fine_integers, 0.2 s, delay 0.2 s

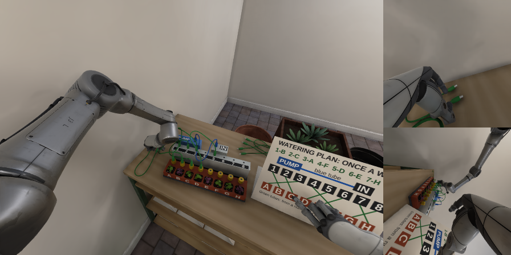R 378 -341 211, 89 -2 -46, 14 96 23, 74, tips 9 -10 133, 16 113 134, 7 47 80, -11 44 71. L 679 279 43, 21 1 -98, -9 -100 -3, 12, tips 16 -31 122, 18 -71 124, 7 -47 80, -11 -43 71. Base. Head 7 42. Camera 137 9 716, 74 10 -67, 13 -99 0
37843,-34114,21057,2857,20274,1525,7411,873,-1030,13287,1629,11255,13406,712,4747,8006,-1063,4380,7134,67922,27881,4265,-30998,1375,-3256,1158,1647,-3099,12202,1774,-7067,12372,668,-4686,8011,-1083,-4339,7149,0,0,0,1309,7322

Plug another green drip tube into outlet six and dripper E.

37833,-34113,21056,2858,20275,1527,7365,898,-1044,13286,1625,11178,13397,712,4748,8016,-1063,4334,7066,68935,28075,1539,-31016,1539,-3297,1172,1628,-3082,12207,1740,-7075,12372,661,-4691,8047,-1082,-4339,7188,-3,-4,-3,1306,7322
